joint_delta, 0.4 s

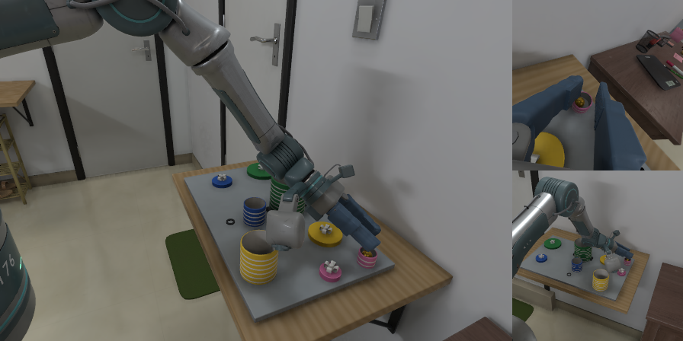R joints 0 68 76 -100 44 -47, 803 -166 84, 51 -68 -52, -77 -64 8, 25. Torso joints 277. Camera 404 -504 477, 35 81 -46, 93 -37 4

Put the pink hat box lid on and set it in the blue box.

R502431649494516573509
